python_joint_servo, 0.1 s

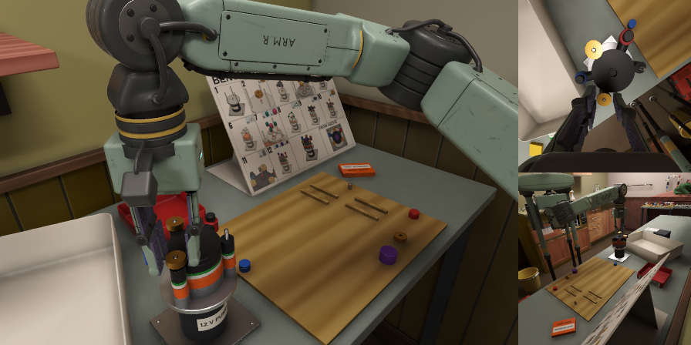R joints 9 105 -74 106 -71 100 -60, 539 331 962, 0 0 -100, -33 -95 0, 29. Torso joints 610. Base. Camera 200 349 1237, 83 -31 -47, -36 -93 -2
arm.servo_j([0.160, 1.836, -1.298, 1.850, -1.235, 1.751, -1.052])
arm.gripper.move(0.029)
torso.move(0.610)
base.move(0.000, 0.000, 0.000)

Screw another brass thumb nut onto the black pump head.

arm.servo_j([0.153, 1.812, -1.282, 1.850, -1.254, 1.773, -1.585])
